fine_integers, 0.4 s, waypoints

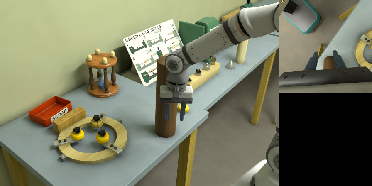R 433 107 199, 0 0 -100, 65 76 0, 42. Base. Camera -181 752 837, 67 -53 -52, -62 -78 0
43341,10739,19909,10809,29451,21,4213,0,0,0

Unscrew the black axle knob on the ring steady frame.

43299,10669,19958,10785,29536,11,4213,2601,91,269
